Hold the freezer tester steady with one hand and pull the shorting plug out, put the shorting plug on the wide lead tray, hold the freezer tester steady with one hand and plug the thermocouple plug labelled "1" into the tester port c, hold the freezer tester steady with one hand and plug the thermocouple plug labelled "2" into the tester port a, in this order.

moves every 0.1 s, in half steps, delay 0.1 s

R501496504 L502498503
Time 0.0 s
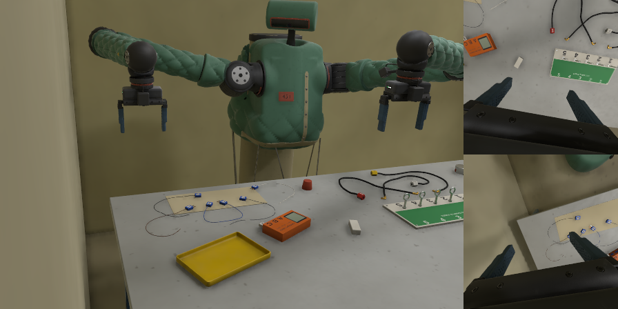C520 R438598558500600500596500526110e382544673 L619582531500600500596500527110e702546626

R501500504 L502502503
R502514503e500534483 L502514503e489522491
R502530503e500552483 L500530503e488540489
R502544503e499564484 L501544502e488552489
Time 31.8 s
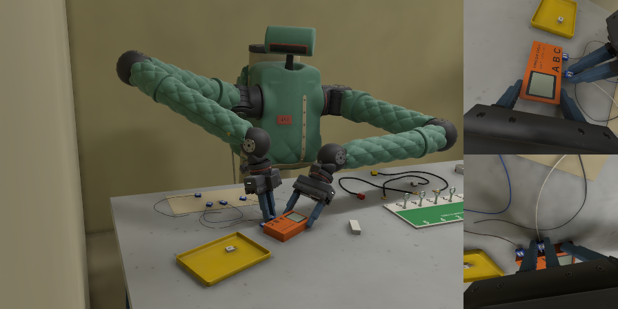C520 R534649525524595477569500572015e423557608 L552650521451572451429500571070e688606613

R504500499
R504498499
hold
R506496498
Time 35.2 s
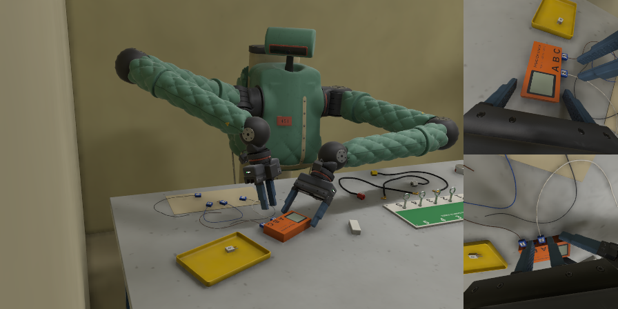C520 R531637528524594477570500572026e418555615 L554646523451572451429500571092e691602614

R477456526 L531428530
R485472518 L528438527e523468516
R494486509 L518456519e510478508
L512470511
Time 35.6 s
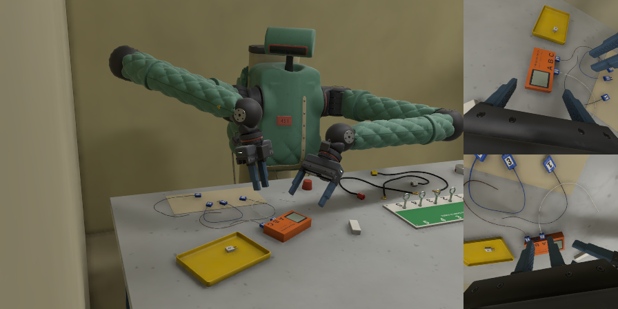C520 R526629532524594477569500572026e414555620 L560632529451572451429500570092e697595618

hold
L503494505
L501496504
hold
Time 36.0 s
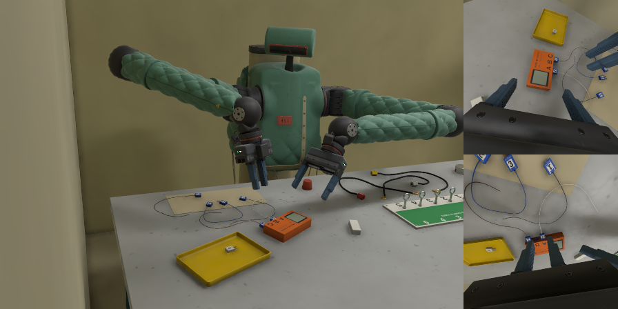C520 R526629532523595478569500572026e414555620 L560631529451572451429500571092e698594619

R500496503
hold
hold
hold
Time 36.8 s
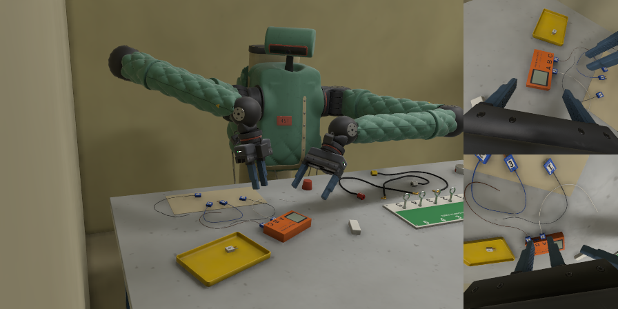C520 R526629532523595478569500572026e414555620 L560631529451572451429500571092e698594619

hold
hold
hold
hold
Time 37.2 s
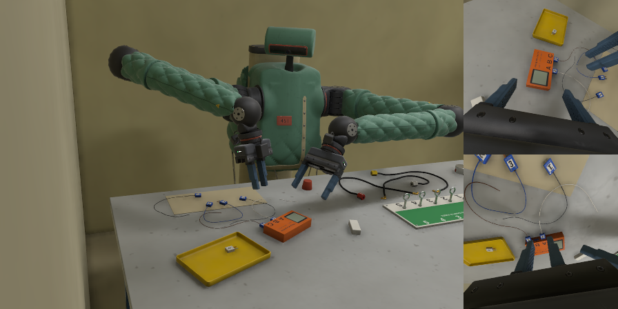C520 R526629532523595478569500572026e414555620 L560631529451572451429500571092e698594619

done
